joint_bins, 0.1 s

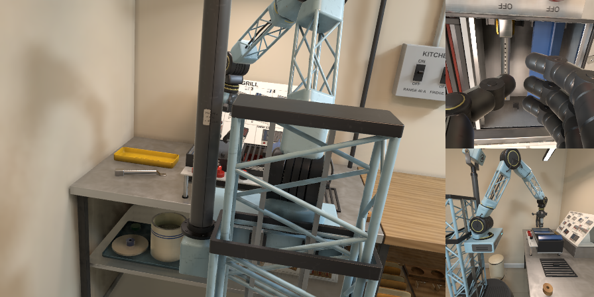R joints 8 24 40 112 -14 47 -51, 592 261 211, 1 9 -100, 1 100 9, 9, tips 0 -17 175, 30 15 178, 0 15 178, -30 15 178. Torso joints 481. Base. Camera -841 68 671, 94 12 -33, 16 -98 8

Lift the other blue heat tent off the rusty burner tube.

122 131 127 126 126 127 134 15 128 128 128 128 128 128 128 128 128 128 128 128 128 128 128 128
